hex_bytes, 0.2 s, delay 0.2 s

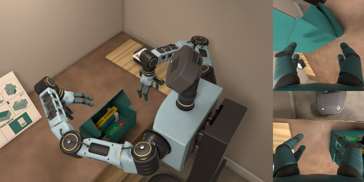R 83 1117 1001, 5 100 -3, -60 0 -80, 76, tips 19 -46 131, 19 46 131, -19 46 131, -19 -46 131. L -247 1089 865, 57 81 12, -80 58 -18, 112, tips 18 64 131, 19 -64 131, -19 -64 131, -19 64 131. Base. Camera 1311, 1 74 67, 100 -2 0

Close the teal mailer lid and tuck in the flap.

8267F18088108238014648008008008008008008008008008008008007A480B8E584880C7F5000800800800800800800800800800800800800800800800
